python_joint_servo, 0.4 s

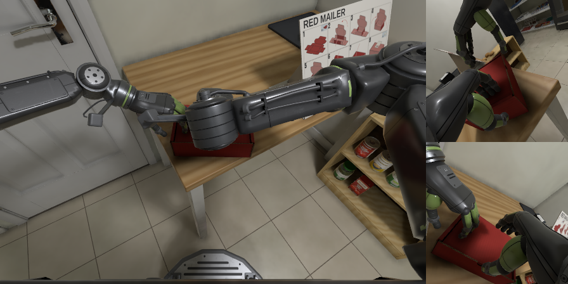R joints 91 15 -95 122 39 -100 105, 439 15 941, 24 0 -97, 97 -2 24, 78, tips 16 0 124, 21 94 125, 4 93 125, -12 93 121, -28 95 107. L joints 81 51 -95 95 133 -48 -67, 460 111 876, -2 -29 -96, -5 96 -29, 47, tips 15 -16 124, 21 -78 125, 4 -78 125, -13 -78 122, -27 -80 110. Torso joints 369. Base. Head 0 54. Camera 96 1 1327, 58 0 -81, 0 -100 0
right.servo_j([1.590, 0.269, -1.663, 2.127, 0.684, -1.752, 1.835])
right.gripper.move(0.078)
right.move_thumb(0.016, 0.000, 0.124)
right.move_index(0.021, 0.094, 0.125)
right.move_middle(0.004, 0.093, 0.125)
right.move_ring(-0.012, 0.093, 0.121)
right.move_little(-0.028, 0.095, 0.107)
left.servo_j([1.416, 0.890, -1.650, 1.649, 2.329, -0.831, -1.167])
left.gripper.move(0.047)
left.move_thumb(0.015, -0.016, 0.124)
left.move_index(0.021, -0.078, 0.125)
left.move_middle(0.004, -0.078, 0.125)
left.move_ring(-0.013, -0.078, 0.122)
left.move_little(-0.027, -0.080, 0.110)
torso.move(0.369)
base.move(0.000, 0.000, 0.000)
head.move(0.000, 0.944)

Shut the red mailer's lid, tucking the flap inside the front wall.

right.servo_j([1.591, 0.269, -1.662, 2.128, 0.684, -1.753, 1.835])
right.move_thumb(0.016, 0.001, 0.124)
left.servo_j([1.460, 0.889, -1.644, 1.650, 2.311, -0.864, -1.116])
left.gripper.move(0.046)
left.move_index(0.021, -0.077, 0.125)
